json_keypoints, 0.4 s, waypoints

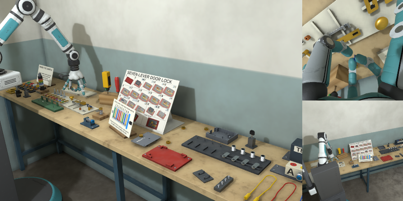R 509 -190 95, 1 0 -100, 100 -9 1, 11, tips 0 -14 131, 105 -34 135, 8 11 132, -8 11 132, -106 -35 135. Base. Camera -876 -1740 750, 77 53 -35, 55 -83 -5
{"arm": {"points": [508.5, -190.2, 214.7, 493.6, -188.6, 94.6, 524.7, -191.3, 94.8], "thumb": [0.0, -13.5, 131.4], "index": [105.4, -34.4, 135.5], "middle": [7.9, 10.6, 131.7], "ring": [-8.3, 11.2, 131.8], "little": [-105.7, -34.5, 134.8]}, "base": [0.0, 0.0, 0.000]}

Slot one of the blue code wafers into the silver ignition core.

{"arm": {"points": [448.7, -269.1, 215.1, 433.5, -267.3, 95.1, 464.3, -270.9, 95.2], "thumb": [0.0, -13.4, 131.3], "index": [105.3, -34.4, 135.6], "middle": [7.5, 10.4, 131.6], "ring": [-8.6, 11.7, 131.8], "little": [-105.4, -34.4, 135.1]}}
